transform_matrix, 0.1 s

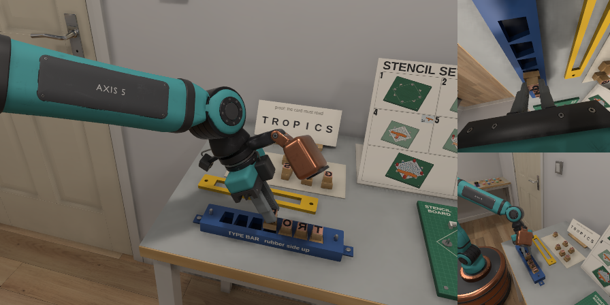R 610 62 63, 42 -27 -87, 55 84 1, 21. Camera 369 -419 542, 26 80 -54, 96 -29 2
matrix: -0.720 0.550 0.423 0.610 0.481 0.835 -0.267 0.062 -0.500 0.011 -0.866 0.063; gripper: 0.021

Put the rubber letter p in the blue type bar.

matrix: -0.721 0.549 0.423 0.611 0.480 0.835 -0.267 0.062 -0.500 0.011 -0.866 0.057; gripper: 0.001
